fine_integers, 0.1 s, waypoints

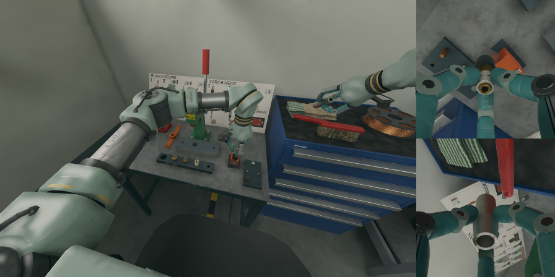R 696 -301 332, 66 24 -71, -62 71 -33, 20, tips 0 -17 145, 15 9 145, -16 10 145. L 525 0 154, 0 0 -100, 24 97 0, 13, tips 0 14 146, 12 -7 146, -13 -7 145. Base. Head 14 42. Camera 109 18 589, 72 18 -67, 24 -97 0
69558,-30117,33170,-9617,21574,-689,1974,0,-1741,14485,1489,922,14490,-1585,988,14546,52533,-32,15412,-3847,-31147,-31,1276,0,1396,14552,1247,-737,14553,-1276,-728,14538,0,0,0,2454,7346

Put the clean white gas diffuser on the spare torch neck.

69555,-30072,33212,-9618,21570,-693,549,-100,69,13574,-916,-470,12890,909,-427,12941,52510,17,15359,-3985,-31130,86,0,0,1345,14502,1145,-640,14505,-1184,-637,14493,-15,11,9,2352,7344
